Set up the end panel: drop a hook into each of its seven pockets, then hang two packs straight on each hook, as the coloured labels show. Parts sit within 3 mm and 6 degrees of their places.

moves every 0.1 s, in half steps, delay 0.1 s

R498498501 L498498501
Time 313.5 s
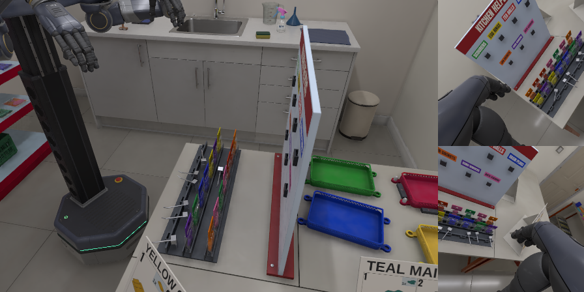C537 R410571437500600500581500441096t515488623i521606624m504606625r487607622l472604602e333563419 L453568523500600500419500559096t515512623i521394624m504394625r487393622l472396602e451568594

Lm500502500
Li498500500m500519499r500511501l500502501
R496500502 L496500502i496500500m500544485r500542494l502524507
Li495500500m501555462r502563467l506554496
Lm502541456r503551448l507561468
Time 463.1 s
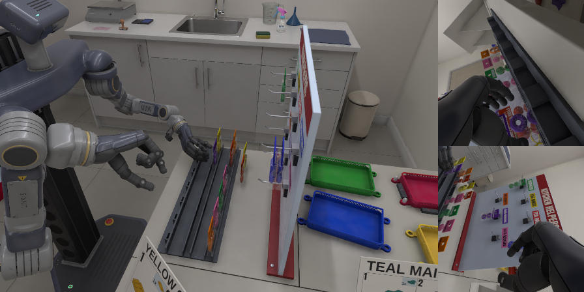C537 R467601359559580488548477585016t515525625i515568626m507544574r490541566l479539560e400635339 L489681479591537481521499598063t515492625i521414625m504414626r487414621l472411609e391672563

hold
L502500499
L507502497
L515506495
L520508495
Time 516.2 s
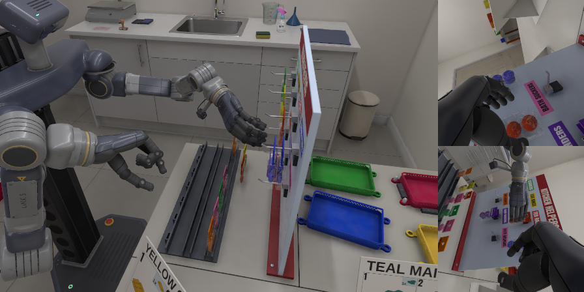C537 R467601359559580488548477585016t515525625i515568626m507544574r490541566l479539560e400635339 L526614416590538480523498597063t515492625i521415626m503414626r488414622l473413609e465630514

L462556577500506504500
L470562581500504504500
L470562581501504502500
L470560579500500500500
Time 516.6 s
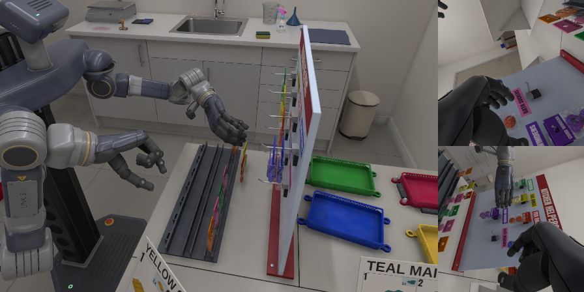C537 R467601359559580488548477585016t515525625i515568626m507544574r490541566l479539560e400635339 L517624429589540476526499597063t515493625i521415626m503414626r488414622l473412609e460643530

L470560579500496500500e443558566
L471562578499494498500
L474562579501494497500
L479564579
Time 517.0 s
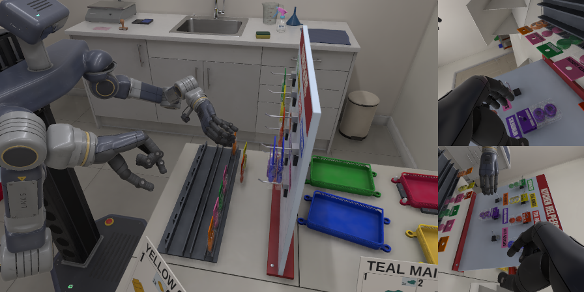C537 R467602359559580488548477585016t515525625i515568626m507544574r490541566l479539560e400635339 L510639448589539478524500597063t515493625i521415626m503414626r488414622l473412609e446657545

L483564579500496500500
L489564579e410546535
L494566579500498500500e410536530
L496568580500498500500e411532523
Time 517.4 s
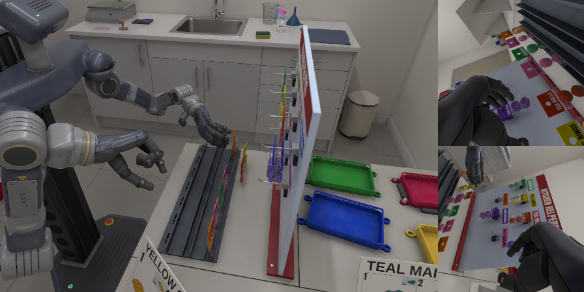C537 R467601360559580488548477585016t515525625i515568626m507544574r490541566l479539560e400635339 L506653465590538480522499598063t515493625i521415626m503414626r488414622l473412609e427669553

L496568580
L496566580
L498564579
L499560572
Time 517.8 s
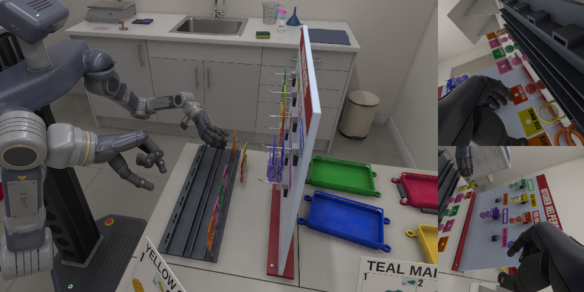C537 R467601360559580488548477585016t515525625i515568626m507544574r490541566l479539560e400635339 L506668482591537481521500598063t515493625i521415626m503414626r488414622l473412609e408676556

L502552559
L510536535
L517522512
L514510502
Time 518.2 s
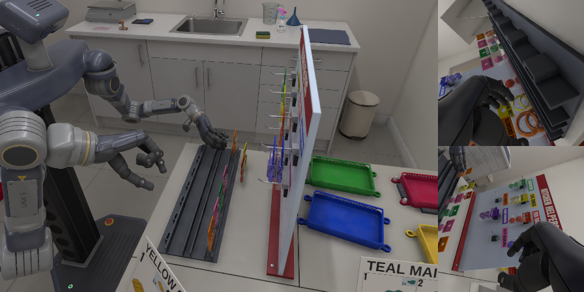C537 R467601360559580488548477585016t515525625i515568626m507544574r490541566l479539560e400635339 L506679494591537481521500598063t515493625i521415626m503414626r488414622l473412609e399679555

L504502500500498500500
hold
hold
hold
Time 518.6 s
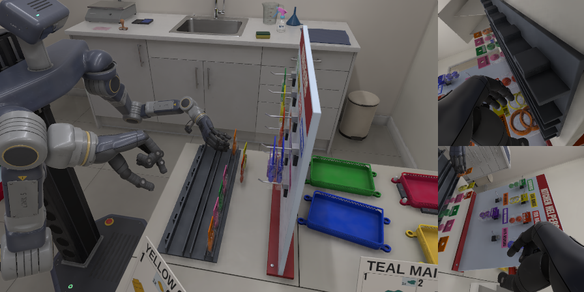C537 R467601360559580488548477585016t515525625i515568626m507544574r490541566l479539560e400635339 L509681495591537481520500598063t515493625i521415626m503414626r488414622l473412609e400679554

hold
hold
L499498498
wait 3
L506502499
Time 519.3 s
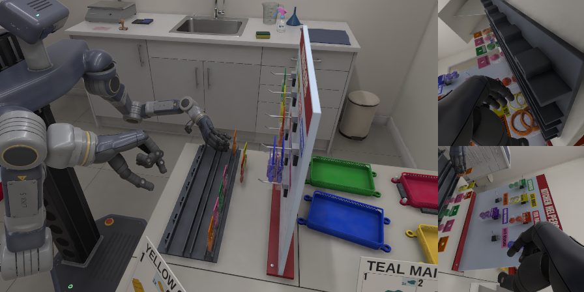C537 R467601360559580488548477585016t515525625i515568626m507544574r490541566l479539560e400635339 L509681494591537481520500598063t515493625i521415626m503414626r488414622l473412609e400679555

L514506497500498500500
L521508497
L521508497
L518508496
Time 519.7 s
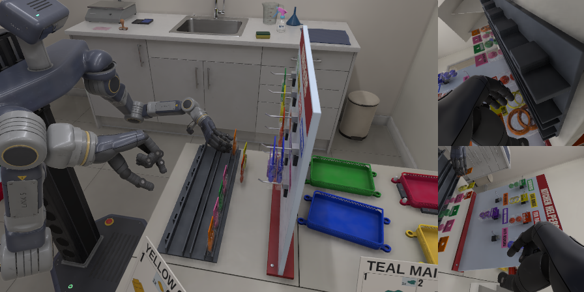C537 R467601360559580488548477585016t515525625i515568626m507544574r490541566l479539560e400635339 L511682494591538482519500598063t515493625i521415626m503414626r488414622l473412609e403679554

L514506497
hold
hold
L498498501
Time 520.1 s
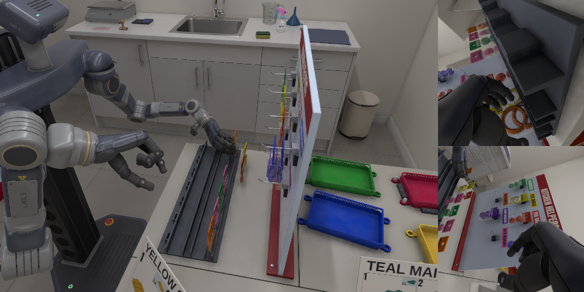C537 R467601360559580488548477585016t515525625i515568626m507544574r490541566l479539560e400635339 L515683493591538482519500598063t515493625i521415626m503414626r488414622l473412609e406678554

hold
Lt500497500i500503500m501505500r500504500l500504500
Lt500496500i500504500r500505500l500505500
Li500504500m500505500
Lt500496500i500503500
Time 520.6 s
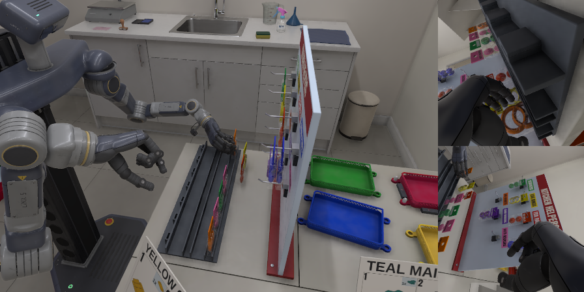C537 R467601360559580488548477585016t515525625i515568626m507544574r490541566l479539560e400635339 L515683493591538482519500598057t515490625i521418626m504418626r488418622l473417609e406678554

hold
Lt500493499i500504499m500503499r500506500l500505500
L498496501
L498482501t500493499i500504499m500504499r500506500l500506500
L498464501i500503500r500501500
